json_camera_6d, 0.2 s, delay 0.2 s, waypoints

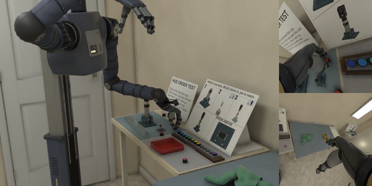R -13 -215 1224, 4 97 25, 92 6 -38, 96, tips 15 -12 123, 21 106 124, 4 106 125, -13 107 122, -28 104 102. L 193 181 1960, 5 97 25, -72 21 -66, 12, tips 16 -35 123, 23 -63 125, 6 -62 125, -10 -40 60, -21 -40 55. Base. Camera 705, -4 -97 -25
{"right": {"position": [-0.013, -0.215, 1.224], "rotation": [0.386, -0.249, 0.888, 0.922, 0.059, -0.384], "gripper": 0.096, "thumb": [0.015, -0.012, 0.123], "index": [0.021, 0.106, 0.124], "middle": [0.004, 0.106, 0.125], "ring": [-0.013, 0.107, 0.122], "little": [-0.028, 0.104, 0.102]}, "left": {"position": [0.193, 0.181, 1.960], "rotation": [0.693, 0.152, -0.705, -0.719, 0.210, -0.662], "gripper": 0.012, "thumb": [0.016, -0.035, 0.123], "index": [0.023, -0.063, 0.125], "middle": [0.006, -0.062, 0.125], "ring": [-0.010, -0.040, 0.060], "little": [-0.021, -0.040, 0.055]}, "base": [0.000, 0.000, 0.000]}

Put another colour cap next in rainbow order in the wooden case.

{"right": {"position": [-0.013, -0.215, 1.224], "rotation": [0.386, -0.249, 0.888, 0.922, 0.059, -0.383], "gripper": 0.096, "thumb": [0.015, -0.012, 0.123], "index": [0.021, 0.106, 0.124], "middle": [0.004, 0.106, 0.125], "ring": [-0.013, 0.107, 0.122], "little": [-0.028, 0.104, 0.102]}, "left": {"position": [0.211, 0.169, 1.902], "rotation": [0.626, 0.168, -0.761, -0.778, 0.199, -0.596], "gripper": 0.000, "thumb": [0.019, -0.060, 0.112], "index": [0.021, -0.050, 0.120], "middle": [0.006, -0.048, 0.119], "ring": [-0.010, -0.040, 0.058], "little": [-0.021, -0.041, 0.052]}, "base": [0.000, 0.000, 0.000]}
